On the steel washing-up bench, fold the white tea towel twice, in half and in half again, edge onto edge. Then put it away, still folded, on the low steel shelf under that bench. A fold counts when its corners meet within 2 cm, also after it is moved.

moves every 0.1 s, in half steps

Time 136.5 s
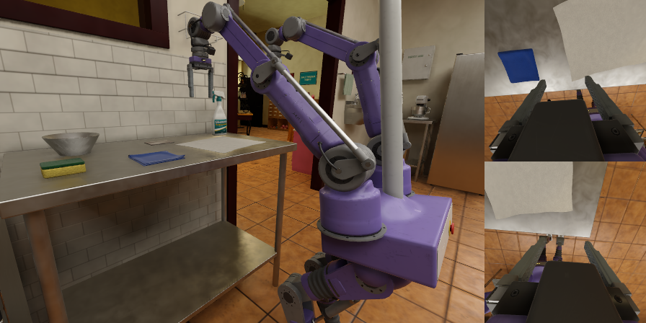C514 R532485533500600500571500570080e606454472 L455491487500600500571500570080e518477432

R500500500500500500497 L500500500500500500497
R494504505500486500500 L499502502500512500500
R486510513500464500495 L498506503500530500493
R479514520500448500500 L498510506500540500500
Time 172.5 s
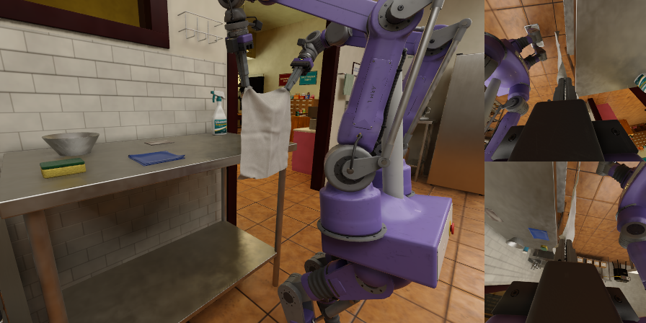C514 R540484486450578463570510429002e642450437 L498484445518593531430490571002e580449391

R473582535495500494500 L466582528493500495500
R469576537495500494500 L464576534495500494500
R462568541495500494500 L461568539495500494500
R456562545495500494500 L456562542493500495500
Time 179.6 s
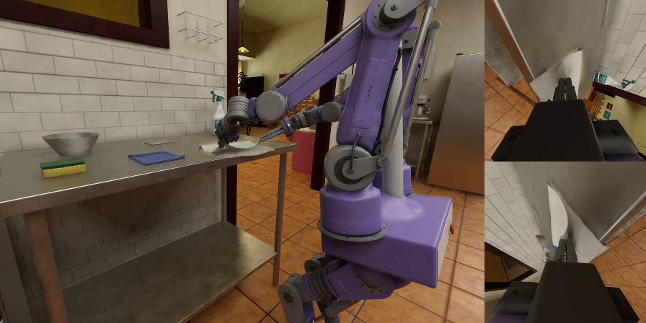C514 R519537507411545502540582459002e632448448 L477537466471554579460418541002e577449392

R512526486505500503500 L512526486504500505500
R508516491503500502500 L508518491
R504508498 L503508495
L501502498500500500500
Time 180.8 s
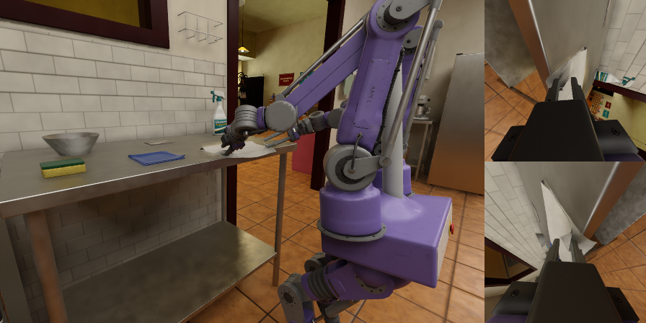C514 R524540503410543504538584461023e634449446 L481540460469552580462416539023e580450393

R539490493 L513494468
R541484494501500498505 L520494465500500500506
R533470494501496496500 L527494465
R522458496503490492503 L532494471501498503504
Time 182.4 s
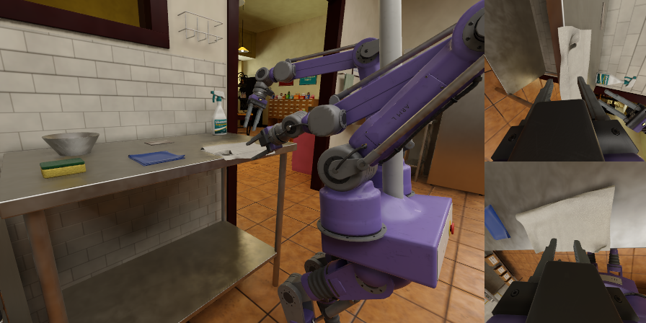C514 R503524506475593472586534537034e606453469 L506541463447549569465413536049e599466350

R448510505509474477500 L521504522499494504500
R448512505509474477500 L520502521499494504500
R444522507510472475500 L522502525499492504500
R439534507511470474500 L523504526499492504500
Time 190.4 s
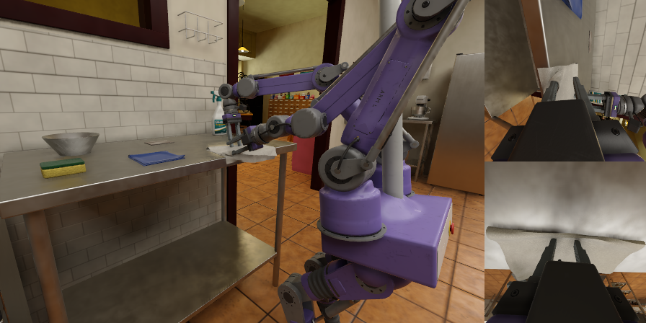C514 R490545506516597482577500564035e576472478 L485539464433542561469409529031e587453371

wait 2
L500502500500500500485
L501504498500500500476
L502506497
L502508497
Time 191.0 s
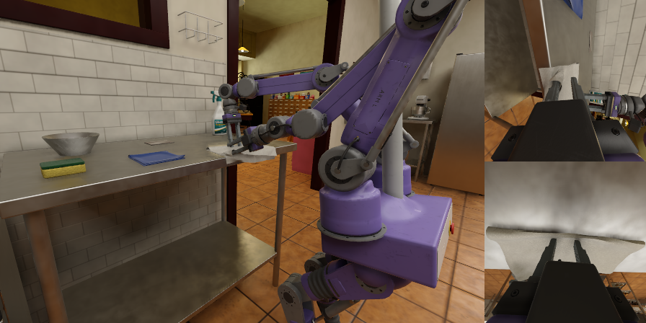C514 R490545506516597482577500564035e576472478 L485540464433542561469409529023e586453371

L501506498
L501506498500500500497
L502506497
L501504496500500500505
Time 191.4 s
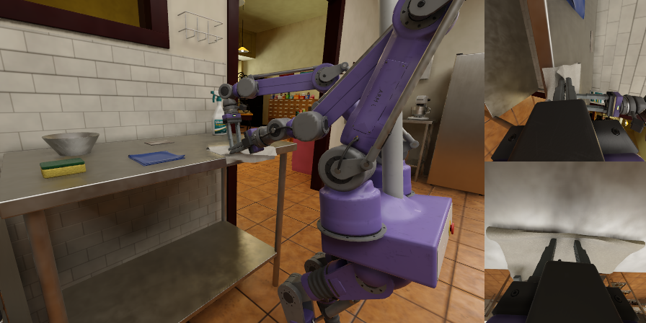C514 R490545506516597482577500564035e576472478 L486541463433542561469409529002e585452372

L494502491
L487502486
L484502484
L484502481
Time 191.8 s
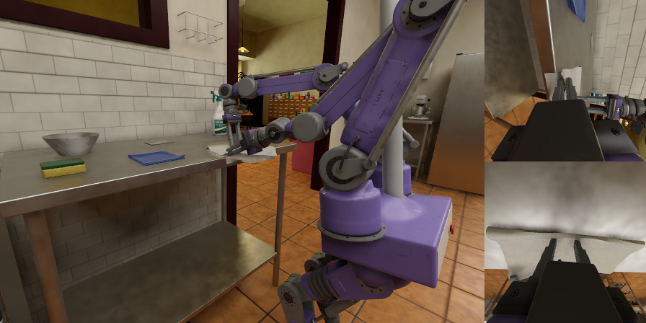C514 R490545506516597482577500564035e576472478 L483542460433542561469409529004e587452375

L486502478
L489502478
L490504476
L488504475
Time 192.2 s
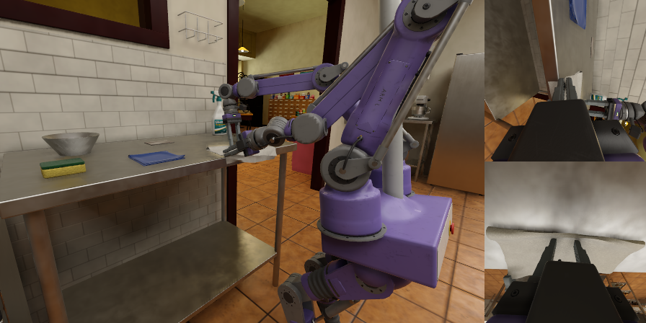C514 R490545506516597482577500564035e576472478 L481542456433542561469409529004e589452379

L489504473
L494502474498500499512
L503498475497502498500
L513496477496506495526
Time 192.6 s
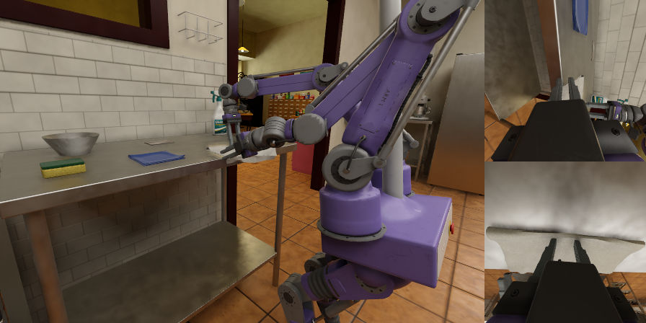C514 R490545506516597482577500564035e576472478 L480543450434543561468410530016e593453382

L523494484496506495500
L528494495497504498510
L528496502498504499500
L524496507
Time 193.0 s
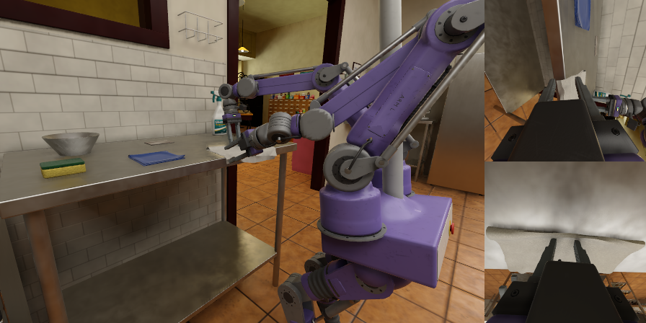C514 R490545506516597482577500564035e576472478 L485541448438546563467411533040e604458378

L516498509
L508500506
hold
hold
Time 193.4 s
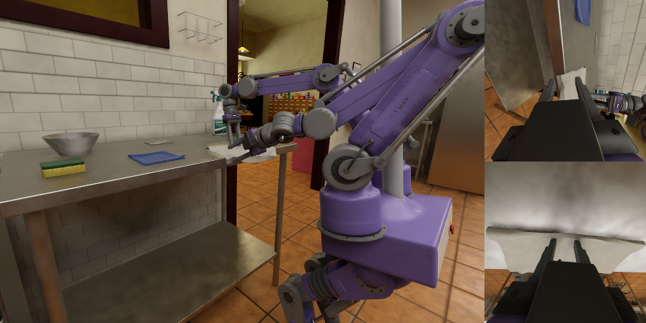C514 R490545506516597482577500564035e576472478 L488541449438546563467411533040e607460375

hold
L500500500498500499500
hold
R500498500 L505502503495504507500
R501492498 L510504510487510515500
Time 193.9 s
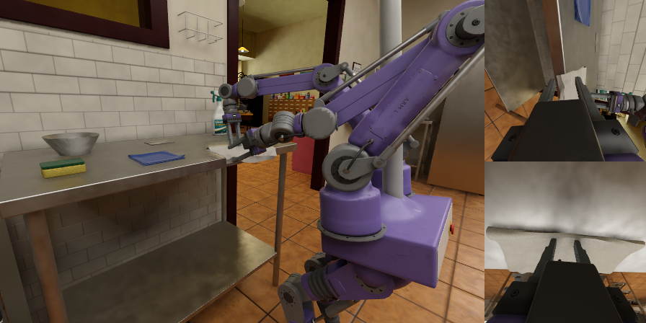C514 R490545506516597482577500564035e576472478 L488541449438547563468412534040e606460374

R501488498500500500503 L514506515480514522497
R501488498 L516508519478516524500
R501490498500500500504 L516508519478516524500
R501490498 L516508519477516523497
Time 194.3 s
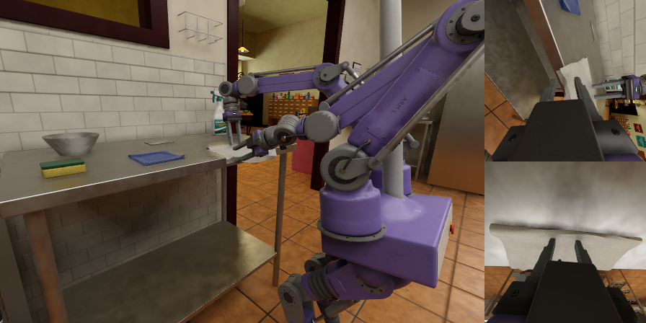C514 R490542505516597482577500564039e576471478 L491543453437546563490415551037e603460367

R501490498 L516508519476518525497
R499492497 L518508520477518523500
R501496496500500500506 L518510520477516523500
R501498496502500501500 L518510520477516523500
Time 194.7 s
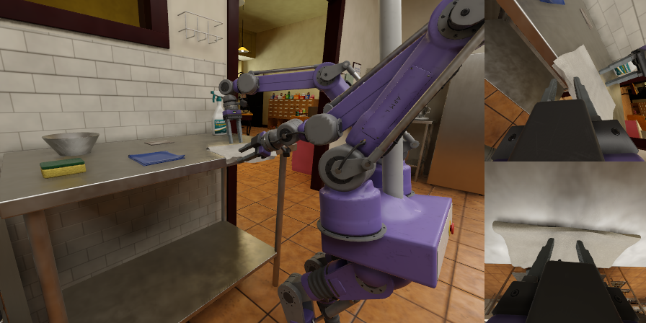C514 R490540505515597482577500564045e577471477 L495545458437546563512426566034e596458363

R500498493503500502505 L517510517477518523500
R499496487504500505500 L517512517476518520500
R499496484504500505504 L519512518476518520497
R499498484507500505500 L519512518474518521497
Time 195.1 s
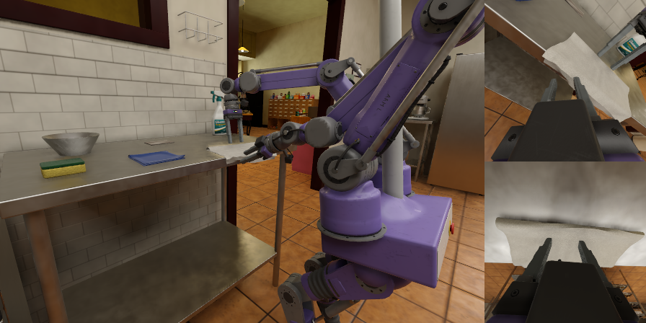C514 R490540502513598484577500564054e579468475 L499547461438546563532442575034e588456361

R498498482508498506505 L518514520474518521500
R498498479507498507500 L520514521476518520500
R498500479507500507504 L521512522476518520500
R499500477507500507500 L521512522476518520500
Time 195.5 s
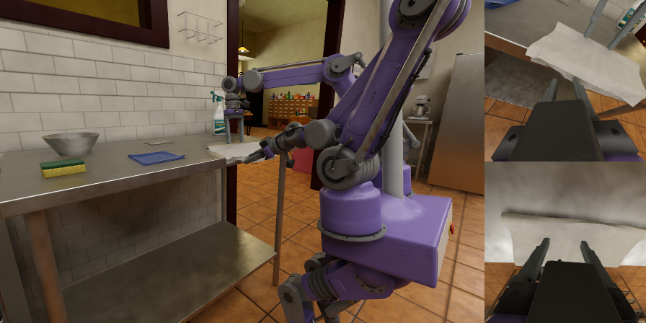C514 R490540498508599490576500565063e583464472 L503550466439549562551463578031e579453363

R500500476508500506504 L522514525476518520500
R498502474508500506500 L524514529477518523500
R498504472507500507500 L523512533478518524500
R497510469509500508500 L524512539480518525500
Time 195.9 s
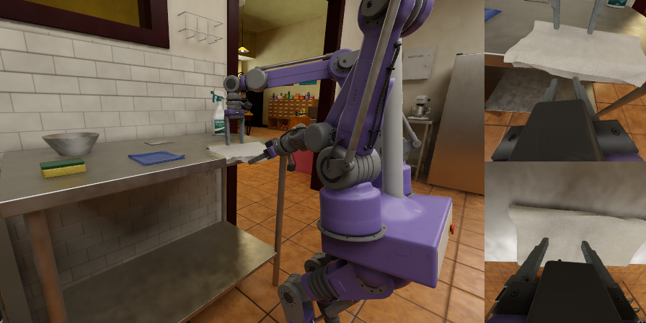C514 R489540492503600496576500565067e587461469 L508553472439548562566487574031e567450372

R499514473508500506503 L516510540487514523500
R500518486 L501506537497508518500
R499518494 L490504532502504511500
R499516497 L487502525
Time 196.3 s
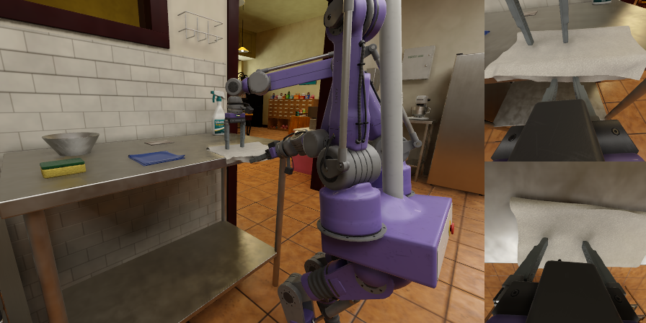C514 R489544488500600500576500565070e589460467 L509554480437543565572500570031e558449392

R501510498 L489500512
R501506498 L494500505
R499504502
hold
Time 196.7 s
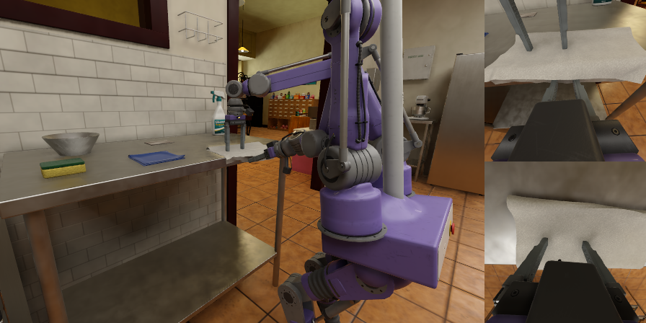C514 R490545488500600500576500565070e589460468 L508554481437542565571500570031e558449393

hold
hold
R502502497 L495500507500500500500
R506502492 L497500505
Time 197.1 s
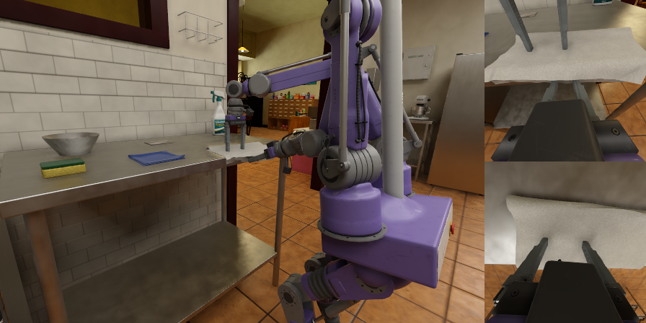C514 R490545487500600500576500565070e589460467 L508554481436542564571500570031e558449393

R507500490
R507500490
hold
R501498498500498500494
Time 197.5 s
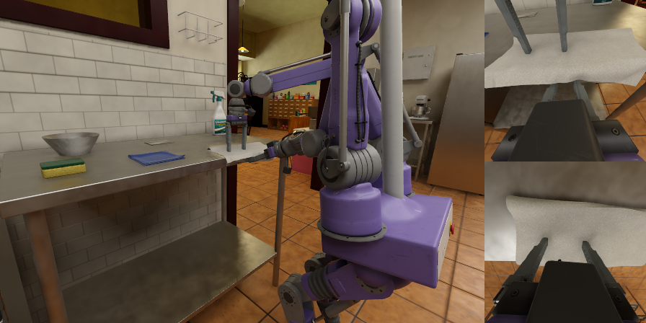C514 R491545486500600500576500565070e590459467 L508554481436543564571500570031e558449393

R499484504
R499468512500500500490
R494464533500500500485
R491470555500500500482
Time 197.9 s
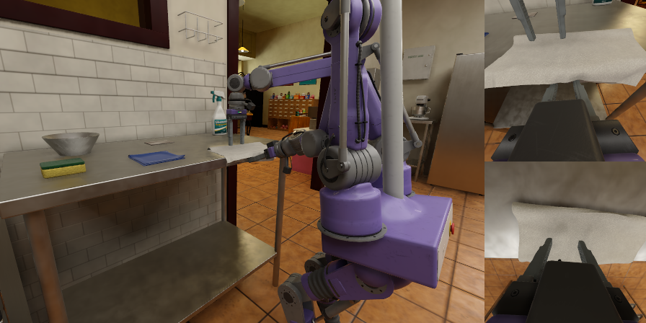C514 R491539491500600500576500565046e591459467 L508554481436542564571500570031e558449393

R490480564
R491490562500502500492
R491498555
R492504546502502501500
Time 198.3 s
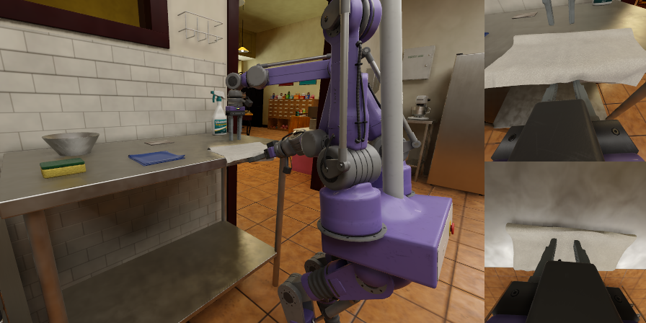C514 R489537503500600500577500564034e587461471 L508554481436543564571500570031e558449393

R495504528
R497502515500502500500
hold
hold
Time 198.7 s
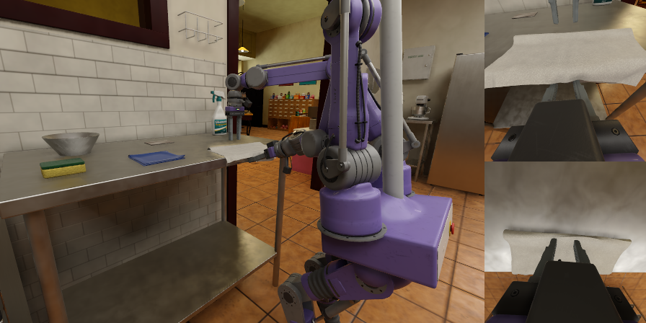C514 R488537506500600500577500564034e586463472 L508554481436543564571500570031e558449393

hold
R497520501
R496540502
R498540503
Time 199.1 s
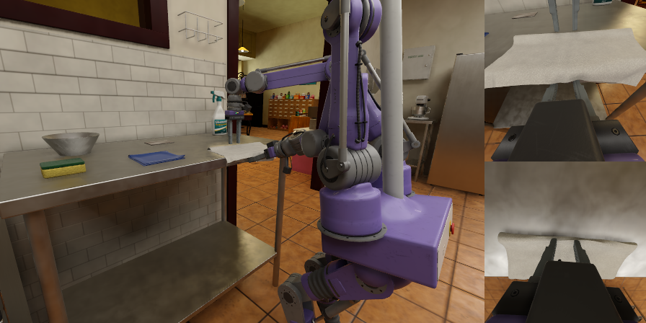C514 R488542506500600500577500564034e585463472 L508554481436543564571500570031e558449393

R499530502
R499518502
R499510502500500500490 L497500505500500500490
R498504503
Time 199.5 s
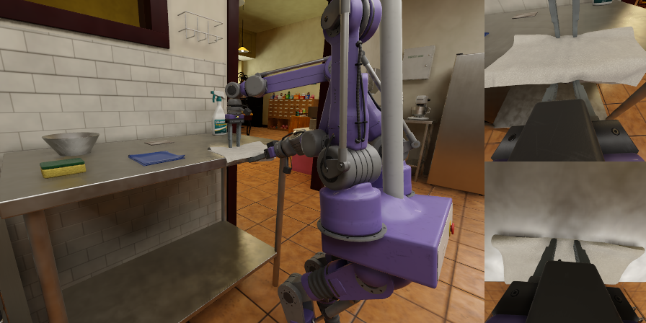C514 R488545506500600500577500564029e585464473 L508554481436543564571500570023e558449393

R498504503500500500490 L497498505500500500490
R497504505500500500490 L495496504500500500490
R497504505500500500490 L497496505500502500490
R495504504500500500493 L497498505500502500495
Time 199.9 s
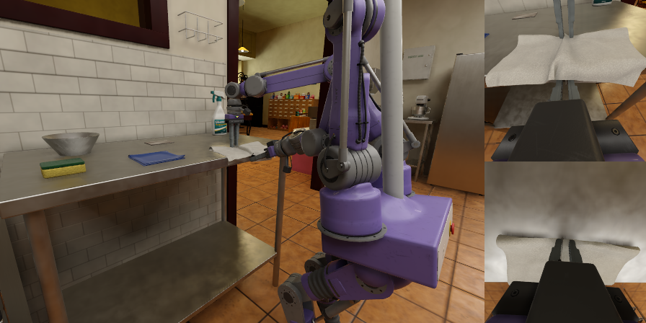C514 R488545507500600500577500563009e584464473 L509554481437543565572500570005e558449391

R495504504500500500493 L497498505502500501495
L495496504
R497504505
R497504505 L495496504
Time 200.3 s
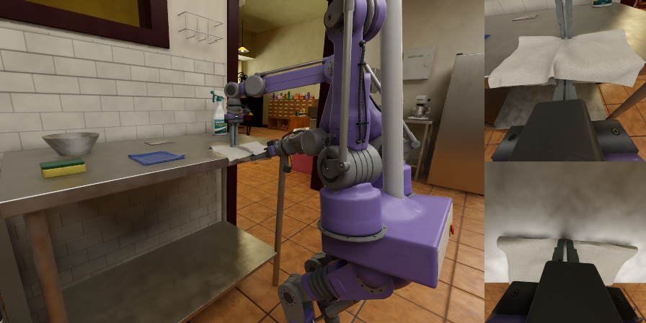C514 R487545507500600500577500563006e584464473 L508553481436542565571500570002e558449390

R497504505 L498496503499500497500
R498502503500500500495 L504494498491500492500
R498498503 L511490488484502484500
R499494502 L513484485480504479500
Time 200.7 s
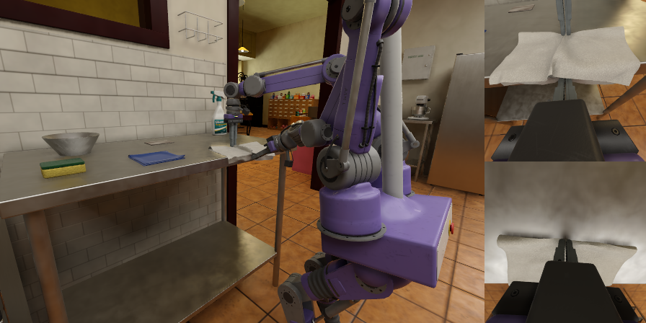C514 R487545508500600500577500563003e583465473 L510551480441553561572500569002e563449377

R501490498 L510478485477504477500
R501482498497500498500 L508470488472504473500
R500478500495500497500 L507464490469504471500
R499474502493500495500 L505460493469504474500
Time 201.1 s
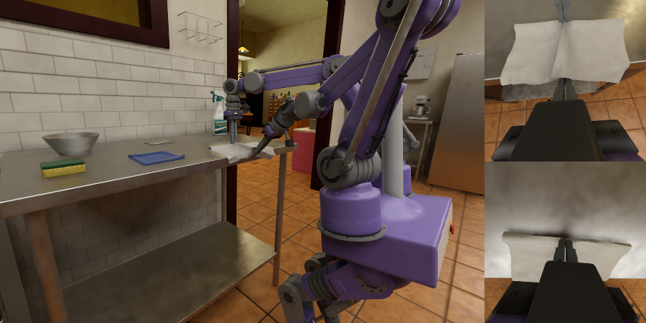C514 R487541508502600498577500563003e583465474 L512544477456575549574500567002e572454360

R499470502493500495500 L505454496471506475500
R499460502493500495500 L502446497468506473500
R499448502493502493500 L498438499466506472500
R499440504493504493500 L496432502469508474500
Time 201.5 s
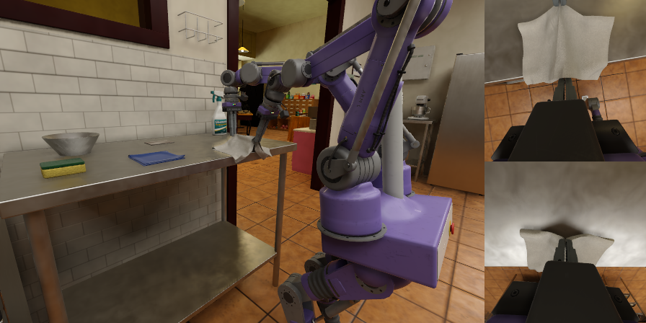C514 R487531508507599492578500563003e580468475 L512531477475592530577500564002e573452365

R499438509493506495500 L492430504473512479500
R505432518492516497500 L482428505477520484500
R509426526491528499500 L473428503478528490500
R513432534492540502500 L463434508479538495500
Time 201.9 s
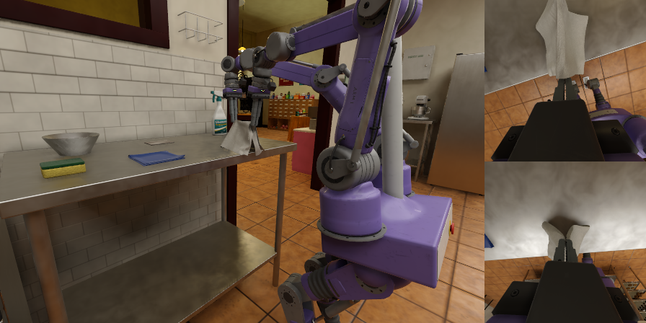C514 R488515513506599485587502550003e575473479 L508515478489598515587502549002e569449378

R517442539493550507500 L456442514482546502500
R520456541495554511500 L447456520489552509500
R522468542497556515500 L444470524493556514500
R520478541499556519500 L442478531496556519500
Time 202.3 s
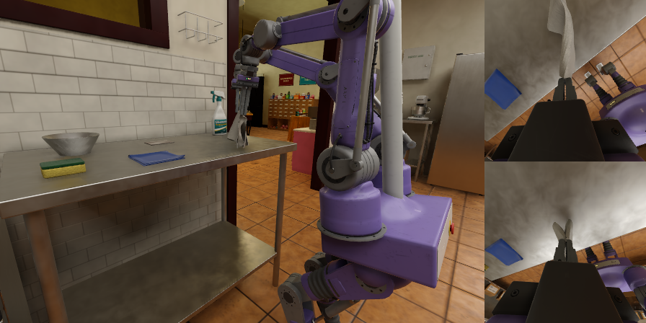C514 R492507522490598482599512510003e581469482 L496507482488599511599511510002e563448389

R519484540500554522500 L442482535497554522500
R518488537501554523500 L442488538498554523500
R515492535504554522500 L443492543501554523500
R511496530506554523500 L444496549506552523500
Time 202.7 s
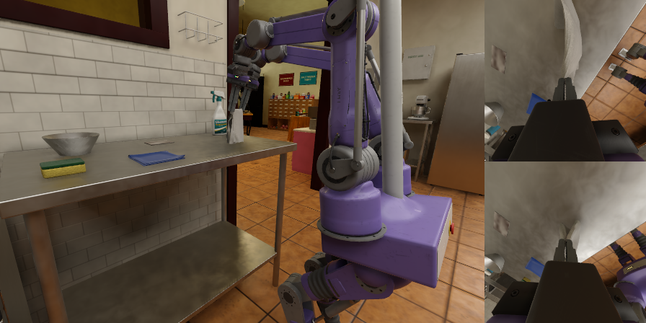C514 R496504530468595492591528471003e597458476 L483504492477596519591528471002e559449395

R509500526508554523500 L445500554507552525500
R507504525513552524500 L447504558512552525500
R505506521516548523500 L448506557517548524500
R504506515515538520500 L459508545515538520500
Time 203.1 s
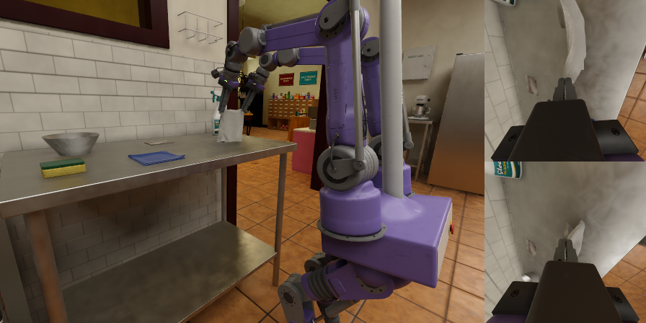C514 R497505535453587516568547444003e611452467 L472505504471588537569546444002e556449400

R502506508513526514500 L470506533513528514500
R501504506507516507500 L484504520509516508500
R499502504502508504500 L492502512504508505500
R501502503502504501500
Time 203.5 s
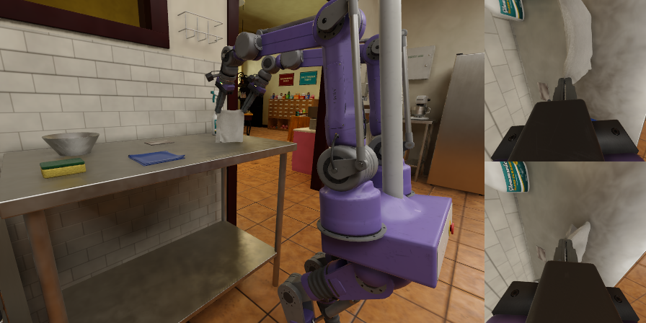C514 R497506536451584525559553439003e615450464 L469506508471585544559553439002e555450401

L500502500502500501500
R498500499500500500500
hold
R500500500
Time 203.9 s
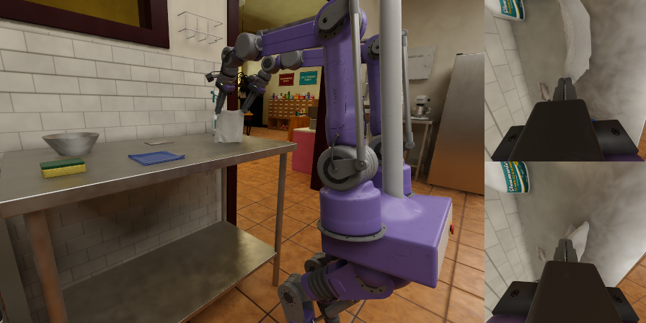C514 R497506536451583525559553439003e615450464 L469506508470584545559553440002e555450401

hold
hold
hold
hold
